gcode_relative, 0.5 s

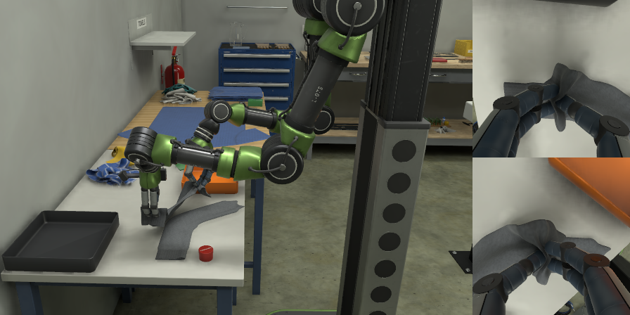R 438 -86 93, 0 -1 -100, -76 -65 0, 0, tips 0 -15 144, 12 1 146, -12 2 145. L 554 120 93, 1 0 -100, -3 -100 0, 0, tips 0 13 143, 12 1 144, -12 0 144. Base. Camera 319 1194 686, 0 -93 -37, -100 -1 1

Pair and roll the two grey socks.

T1 G91 G1 X-9.2 Y0.4 Z1.1 A0.0 B0.0 C0.0 S0.2
T2 G91 G1 X-9.9 Y0.0 Z0.8 A0.0 B0.4 C-0.4 S0.0
